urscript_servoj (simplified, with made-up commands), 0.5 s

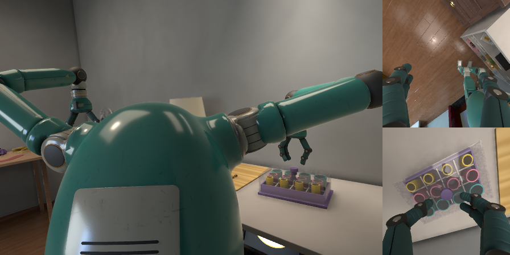R joints 118 117 -96 114 104 -83 -14, 386 -470 145, 4 1 -100, 82 56 3, 52, tips 0 -35 145, 12 34 146, -12 34 147. L joints 31 125 12 107 -52 97 -60, 376 379 300, 0 0 -100, 0 -100 0, 126, tips 0 75 145, 12 -74 147, -12 -74 147. Torso joints 409. Base. Camera -512 -144 404, 99 8 -12, 8 -99 -7
right: servoj([2.0611, 2.0479, -1.6706, 1.9927, 1.8077, -1.4431, -0.2477])
right: rq_move(150)
right: set_thumb([0.000, -0.035, 0.145])
right: set_index([0.012, 0.034, 0.146])
right: set_middle([-0.012, 0.034, 0.147])
left: servoj([0.5491, 2.1735, 0.2133, 1.8646, -0.9155, 1.6933, -1.0499])
left: rq_move(0)
left: set_thumb([0.000, 0.075, 0.145])
left: set_index([0.012, -0.074, 0.147])
left: set_middle([-0.012, -0.074, 0.147])
set_torso([0.409])
set_base([0.000, 0.000, 0.0000])

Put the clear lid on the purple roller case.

right: servoj([2.0860, 2.0699, -1.5678, 1.8273, 1.8516, -1.6112, -0.3975])
set_base([0.000, 0.000, -0.0001])
